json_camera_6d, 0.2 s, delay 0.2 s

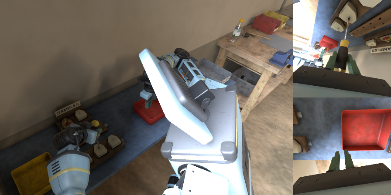R 9 43 1157, -7 73 68, 59 -52 62, 15. L -230 142 933, 24 -3 97, -93 -30 22, 33. Base. Camera 973, 7 -73 -68
{"right": {"position": [0.009, 0.043, 1.157], "rotation": [-0.804, -0.447, 0.391, 0.590, -0.518, 0.619], "gripper": 0.015}, "left": {"position": [-0.230, 0.142, 0.933], "rotation": [-0.281, 0.955, 0.097, -0.929, -0.296, 0.224], "gripper": 0.033}, "base": [0.000, 0.000, 0.000]}

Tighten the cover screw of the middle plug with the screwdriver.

{"right": {"position": [0.009, 0.043, 1.157], "rotation": [-0.804, -0.447, 0.392, 0.590, -0.518, 0.619], "gripper": 0.015}, "left": {"position": [-0.232, 0.144, 0.937], "rotation": [-0.460, 0.873, 0.159, -0.763, -0.481, 0.433], "gripper": 0.000}, "base": [0.000, 0.000, 0.000]}
